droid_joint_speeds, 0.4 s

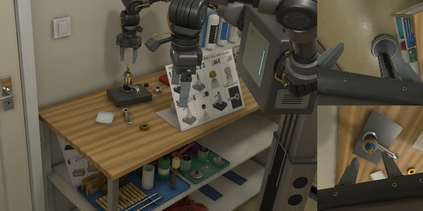R joints 102 55 -121 72 -72 13 -137, 535 -552 1025, 0 0 -100, -90 44 0, 51. L joints -26 147 34 89 -84 49 122, 481 411 1372, 0 0 -100, 0 -100 0, 110. Torso joints 854. Base. Camera 693 1381 1890, -14 -86 -50, -99 12 8

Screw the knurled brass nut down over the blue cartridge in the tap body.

[-0.04, -0.13, 0.16, 0.40, -0.02, -0.15, 0.40, 0.46, 0.00, 0.00, 0.00, 0.00, 0.00, 0.00, 0.00, 0.00, 0.000, 0.000, 0.000, 0.000]
